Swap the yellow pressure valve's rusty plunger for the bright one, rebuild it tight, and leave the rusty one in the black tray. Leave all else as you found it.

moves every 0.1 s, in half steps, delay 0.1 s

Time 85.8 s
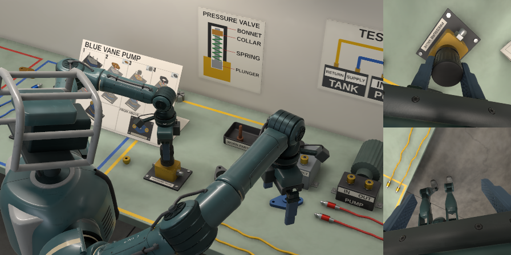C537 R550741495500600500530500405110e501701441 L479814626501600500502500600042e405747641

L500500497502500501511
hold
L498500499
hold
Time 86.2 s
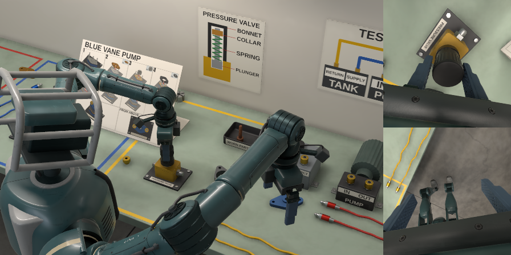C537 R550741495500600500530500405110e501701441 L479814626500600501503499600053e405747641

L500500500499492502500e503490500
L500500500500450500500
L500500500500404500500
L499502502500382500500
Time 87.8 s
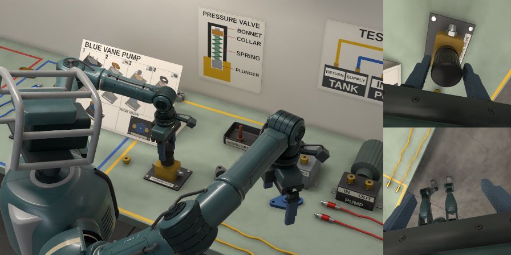C537 R550741495500600500530500405110e501701440 L479813626500600499477499403053e405747641

L500500500502376501500
L500498500500376500500
L500500500500378500500
L499500502500378500500
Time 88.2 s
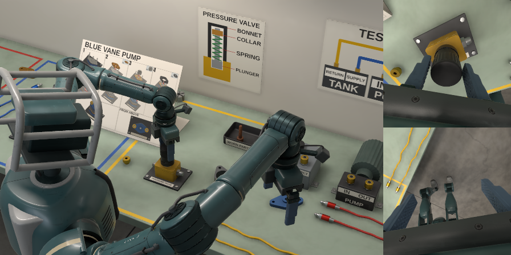C537 R550741495500600500530500405110e501701441 L479813626500600500562499421053e405746641

L500500500500378500500
L500500500500376500500e501492498
L498500499502386501460
L500498500500428500460
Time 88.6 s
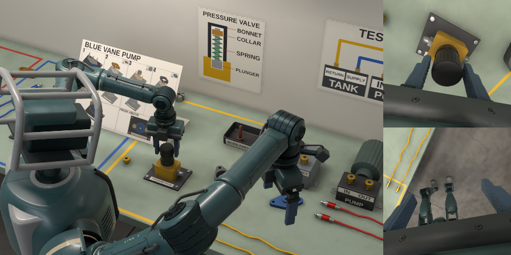C537 R550741495500600500530500405110e501701441 L478813626500600500600500508050e405745641

L500500500500472500460
L499500502500494500490
L499500502500508500490
L499502502500550500490
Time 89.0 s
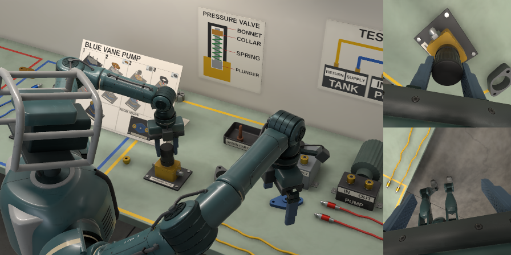C537 R550741495500600500530500405110e501701441 L479813626500600500598500519044e405746641

L499502502500596500500
L499502502500618500500
L500502500500622500500
L500502500500624500500e500496500
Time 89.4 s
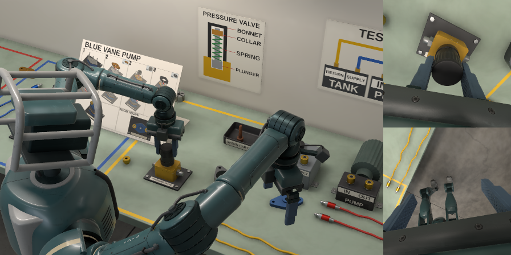C537 R550741495500600500530500405110e501701441 L478813626500600500583500445044e405746641

L500502500500624500500
L500502500500624500500
L500502500500622500500
L501502498499624502500
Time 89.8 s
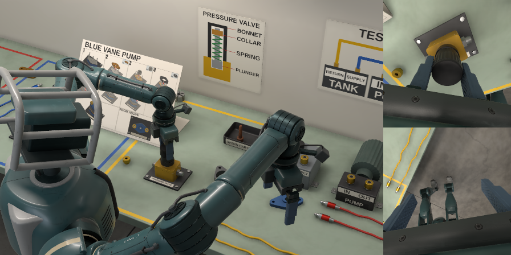C537 R550741495500600500530500405110e501700440 L478813626500600500519500402044e405746641

L501502498499622502500e503496500
L501502498499622502500
L501502498499624502500
L500502497499624502500
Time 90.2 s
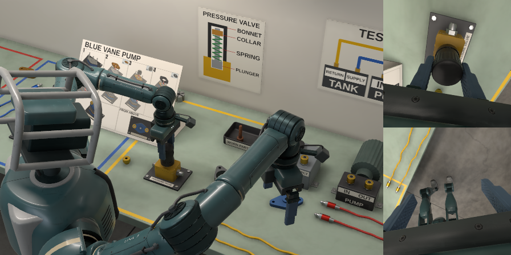C537 R550741495500600500530500405110e501701440 L478813626500600500427500431044e405746641

L500502497499624502500e503498500
L500502497499622502500
L500502497499622502500
L498502496499622502500e503498500
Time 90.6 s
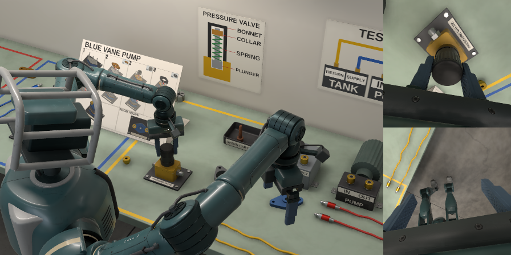C537 R550741495500600500530500405110e501700440 L479813626500600500401500514044e405747641

L498502496499624502500
L498502496499624502500
L498502496499624502500
L497502497500622503500e503498500
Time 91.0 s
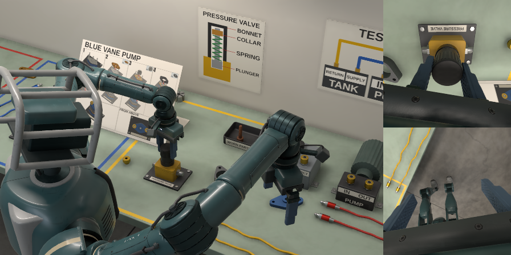C537 R550741495500600500530500405110e501700440 L479814626501600500450500586044e405747641

L497502497500614503500
L497502497500574503500
hold
L496500499502506501500
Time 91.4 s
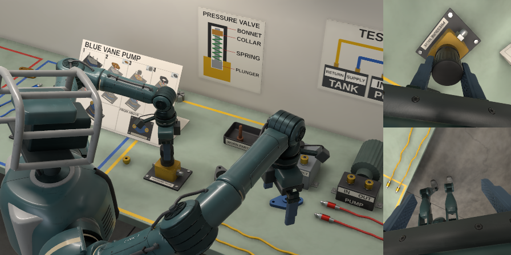C537 R550741495500600500530500405110e501700440 L479814626501600500502500600044e405747641

hold
hold
L496500499502498501510
hold
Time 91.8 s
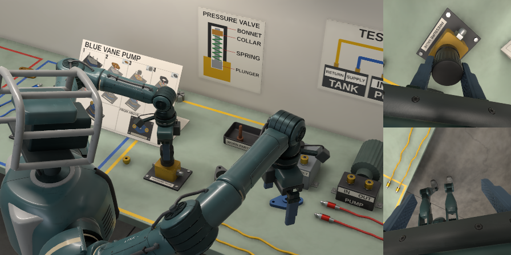C537 R550741495500600500530500405110e501700440 L479814626501600500503500600044e405747641

hold
L500500500
L502500501500492500500
L500500500500450500500
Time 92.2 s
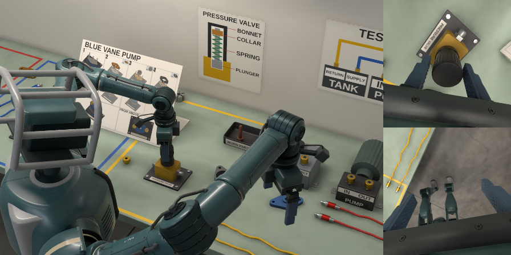C537 R550741495500600500530500405110e501700440 L478814626500600500502500600054e405747641

L500500500500404500500e504492498
L500500500500382500500
L501500498500378500500
L498502499500378500500
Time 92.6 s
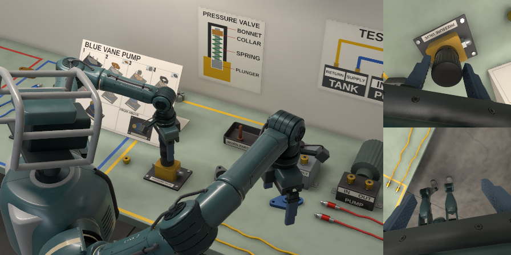C537 R550741495500600500530500405110e501701440 L478814626500600500430500571054e405746641

L500500500500378500500
L500500500500376500500
L500500500500378500500e504494498
L500500500502378501500
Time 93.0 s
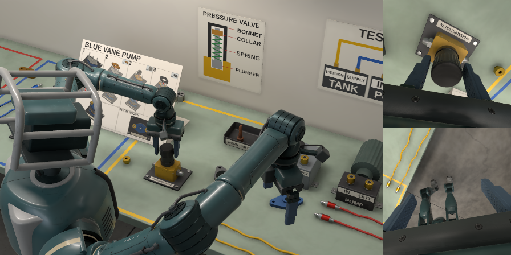C537 R550741495500600500530500405110e501701440 L478814626500600500400500501054e405746641

L500498500500378500500
L500500500500376500500
L500502500500376500500
L502500501500378500500e503498500
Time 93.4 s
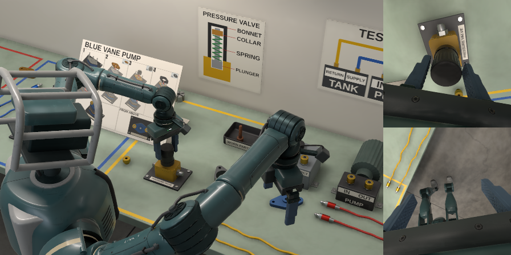C537 R550741495500600500530500405110e501701441 L478814626500600500437500422054e405747641

L500500500500378500500
L500500500500376500500
L498502499500376500500
L500500500500378500500e501494498
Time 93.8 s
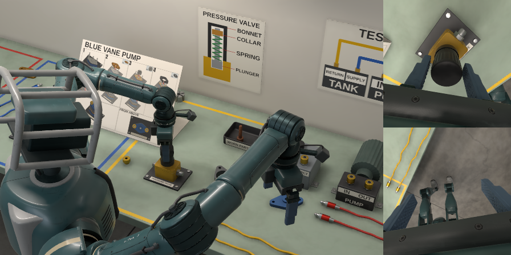C537 R550741495500600500530500405110e501700440 L478814626500600500522500402054e405747641

L500500500500378500500
L502498501500378500500
L500500500500376500500
L500500500500378500500
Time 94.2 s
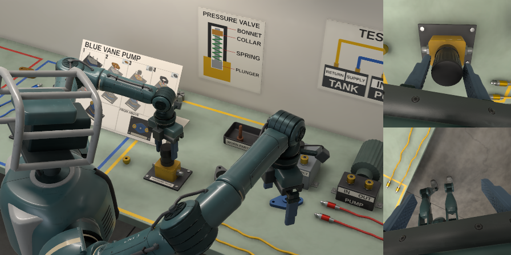C537 R550741495500600500530500405110e501701440 L478814626500600500594500466054e405746641

L498500499500386500460e501494498
L500500500500428500460
L500500500500472500460
L497500500500494500460
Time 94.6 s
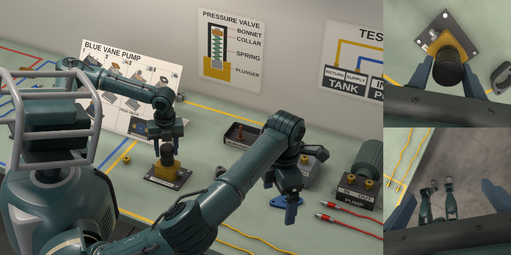C537 R550741495500600500530500405110e501701441 L479814626500600500598500520044e405746641

L498500499500508500490
L498500499500550500490
L498500499500596500490
L498500499500620500500
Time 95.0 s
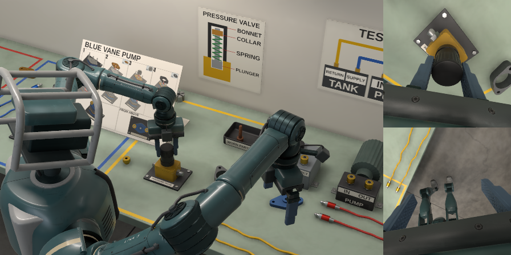C537 R550741495500600500530500405110e501701441 L478814626500600500599500486044e405746641

L500500500500624500500
L500500500500622500500
L500500500500622500500e500498500
L500500500500624500500
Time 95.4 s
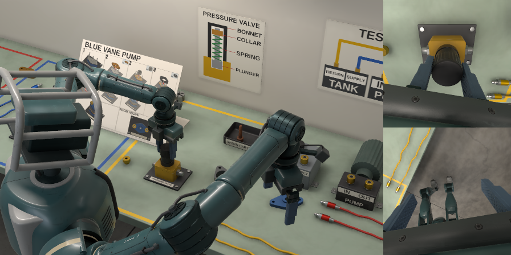C537 R550741495500600500530500405110e501701440 L478814626500600500551500414044e405747641

L500500500499624502500
L501500498499622502500e503496500
L500500497499622502500
L500500497499622502500
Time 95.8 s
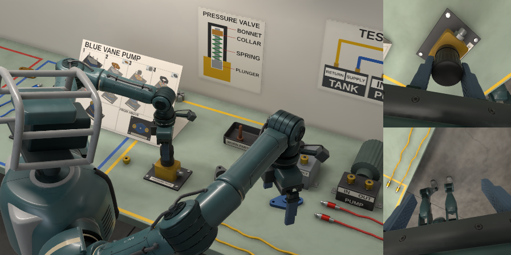C537 R550741495500600500530500405110e501701440 L478814626500600500475500403044e405746641

L500500497499624502500
L500500497499624502500e503496500
L500500497499622502500
L500500497499622502500
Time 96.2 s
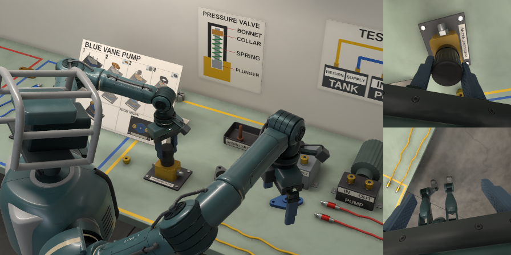C537 R550741495500600500530500405110e501700440 L478814626500600500409500460044e405746641

L498500496499622502500
L498500496499622502500e503498500
L498500496499622502500
L498500496499624502500
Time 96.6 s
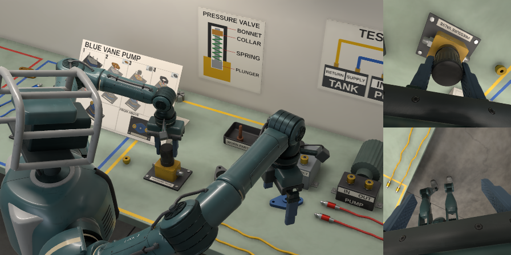C537 R550741495500600500530500405110e501700440 L479814626500600500416500555044e405746641

L498500496499624502500
L497500497499624502500e501494498
L497500497500616500500
L497500497500572500500
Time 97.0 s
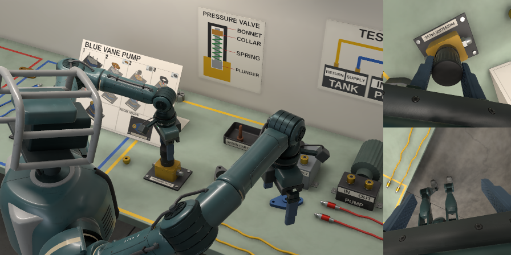C537 R551742495500600500530500405110e501701440 L479814626500600500490500599044e405746641

L497500497502528501500
hold
hold
L497500497500498500510
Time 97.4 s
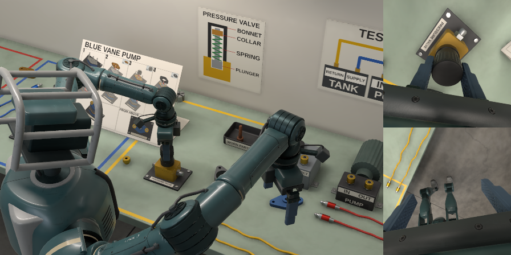C537 R550741495500600500530500405110e501701441 L479814626500600500502500600044e405746641

hold
hold
L499500502502500501500
L500500503502492501500
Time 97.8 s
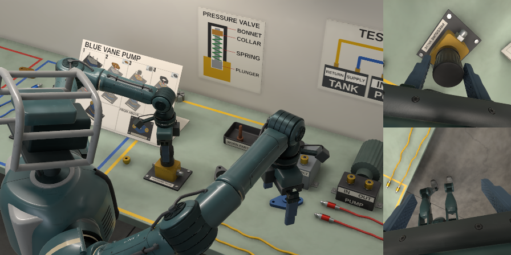C537 R550741495500600500530500405110e501701441 L478814626500600500502500600054e405746641

L500500500500450500500
L500500500500404500500
L500500500500382500500
L500500500500378500500e503498500
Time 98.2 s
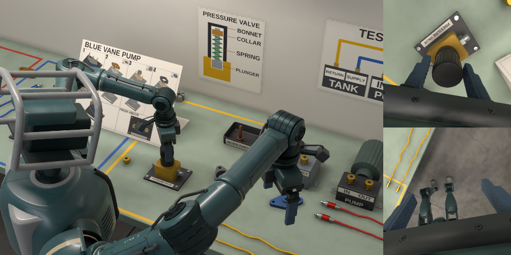C537 R550741495500600500530500405110e501701441 L478814626500600500447500585054e405747641

L500500500500376500500
L500500500500378500500
L500502500500378500500e501496498
L500500500502378501500
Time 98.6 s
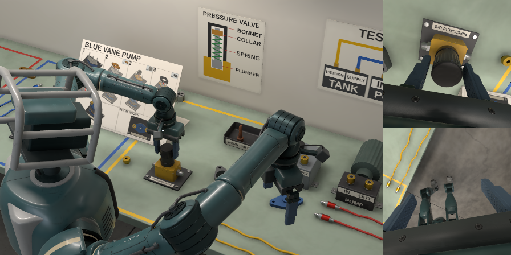C537 R550741495500600500530500405110e501700440 L478814626500600500403500523054e405746641

L500498500502376501500
L500500500500378500500
L500502500500376500500
L500500500500378500500e501494498
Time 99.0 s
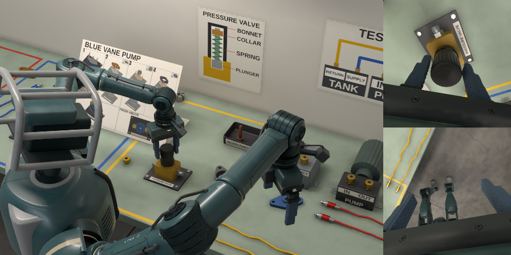C537 R550741495500600500530500405110e501701440 L478814626500600500429500430054e405747641

L500500500500378500500
L500498500500378500500
L500500500500376500500
L500500500500376500500
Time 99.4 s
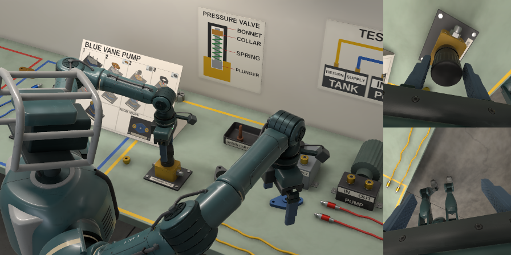C537 R550741495500600500530500405110e501701441 L478814626500600499499499400054e405746641

L500502500500376500500
L500500500502378501500e503494500
L500500500502378501500
L500500500500378500500
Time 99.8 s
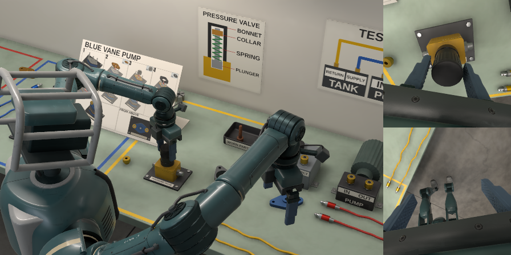C537 R550741495500600500530500405110e501701440 L478814626500600500584500446054e405746641

L500502500500376500500
L500500500500384500460
L500500500500428500460e501492498
L500498500500472500460
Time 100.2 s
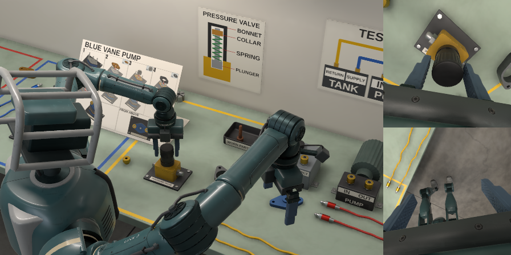C537 R550741495500600500530500405110e501701440 L478814626500600500599500516049e405746641

L500498500501496498460
L498498499500500500490
L498498499500502500490
L498498499500510500490
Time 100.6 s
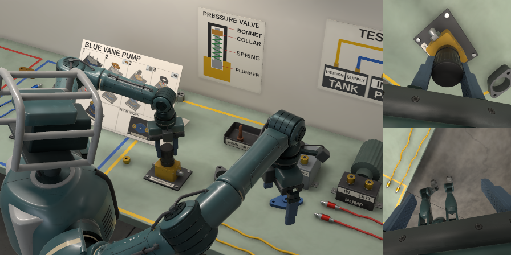C537 R550741495500600500530500405110e501701441 L478814626500600500598500521042e405746641

L498498499500550500500
L498498499500596500500
L498498499500620500500
L498498499500624500500
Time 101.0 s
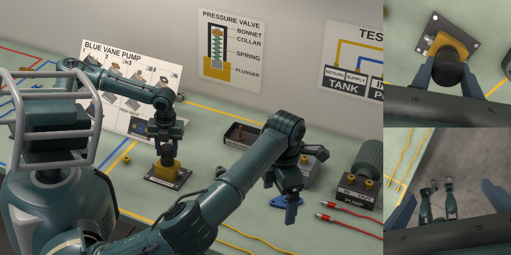C537 R550741495500600500530500405110e501701441 L478814626500600500594500465042e405746641

L498498499500622500500
L498498499500624500500e500498500
L498498499500624500500
L498498499499624502500
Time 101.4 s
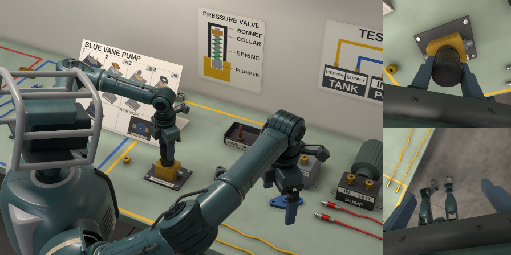C537 R550741495500600500530500405110e501700440 L478814626500600500519500402042e405746641

L498498499499622502500e503498500
L498498499499622502500
L498498499499622502500
L498498499499622502500
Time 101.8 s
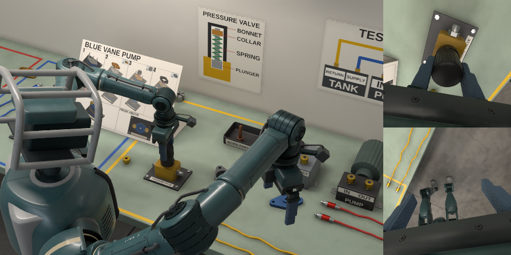C537 R550741495500600500530500405110e501700440 L478814626500600500445500417042e405747641

L500498497499624502500e504492498
L498498499499624502500
L498498499499622502500
L498498499499624502500
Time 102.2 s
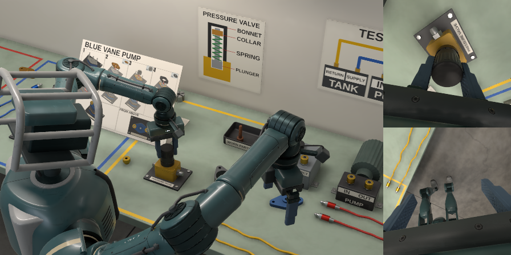C537 R550741495500600500530500405110e501701441 L479814626500600500400500503042e405746641

L497498497499624502500
L497498497499622502500
L497498497499622502500e503496500
L497498497500624503500
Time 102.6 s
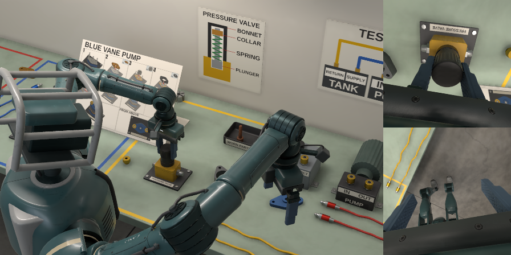C537 R550741495500600500530500405110e501701441 L479815626500600500439500580042e405747641

L497498497500624503500
L497498497502616501500
L497498497500572500500
L498498499500528500500
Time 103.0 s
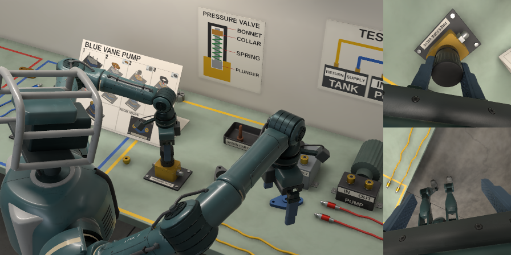C537 R550741495500600500530500405110e501701440 L479815626500600500501500600042e405747641

hold
hold
L498498499500498500511
hold
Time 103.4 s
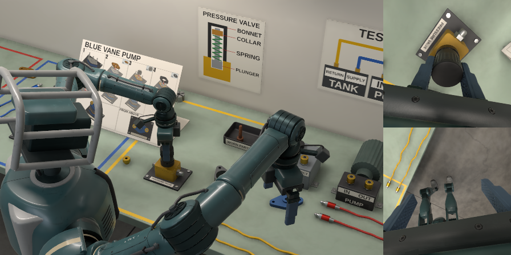C537 R550741495500600500530500405110e501700440 L479815626500600500502500600047e405747641

hold
hold
L499500502502492501500
L499500502502452501500e504490498
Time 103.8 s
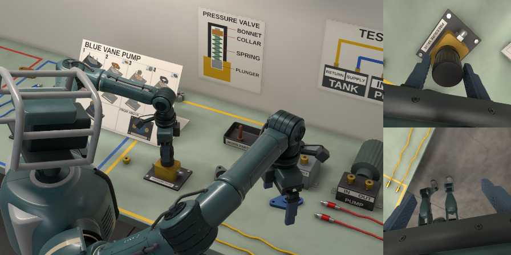C537 R550741495500600500530500405110e501700440 L478814626500600500496499600053e405747641

L500500500500408500500
L501500498500384500500
L498500499500380500500
L500500500500380500500
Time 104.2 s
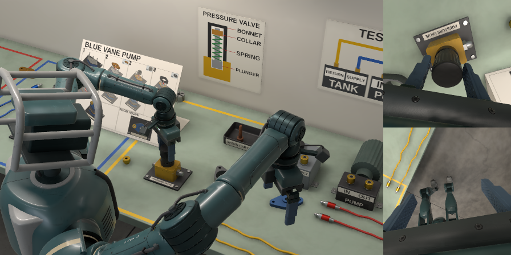C537 R550741495500600500530500405110e501701441 L478814626500600500431500572053e405746641

L500500500500380500500
L500500500500380500500e504492498
L500500500502380501500
L502498501502380501500
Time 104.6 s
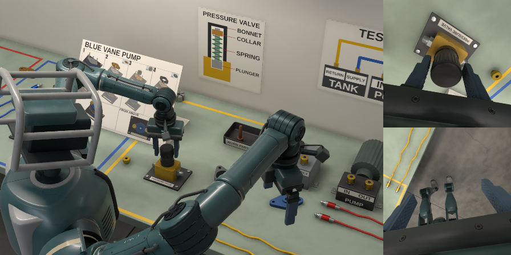C537 R550741495500600500530500405110e501701441 L478814626500600500402500482053e405746641

L500500500500380500500
L500502500500380500500
L500500500500380500500
L500500500500380500500e500498500
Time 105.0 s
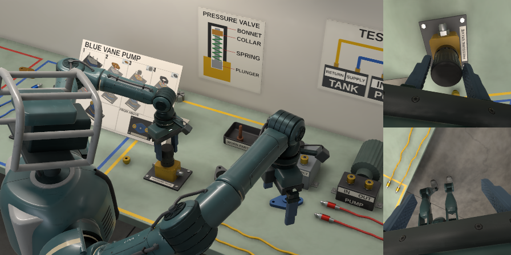C537 R550741495500600500530500405110e501701441 L478814626500600499442499419053e405747641

L500500500500380500500
L498500499502380501500
L500500500502380501500
L500500500500380500500e501496498
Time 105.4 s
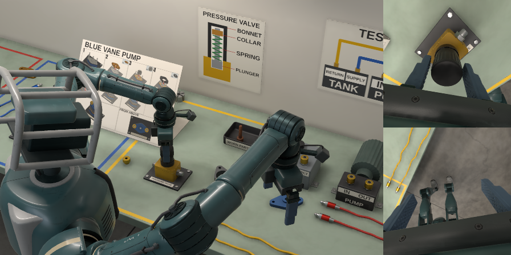C537 R550741495500600500530500405110e501700440 L478814626500600500536500407053e405747641

L500500500500380500500
L501498498501380498500
L500500500500382500500
L500502500500380500500
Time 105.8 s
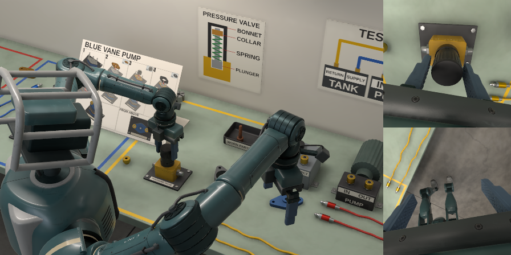C537 R550741495500600500530500405110e501701440 L478814626500600500591500457053e405746641

L500502500500380500500e500498500
L500500500500380500500
L500498500500380500500
L500500500500380500500e501494498
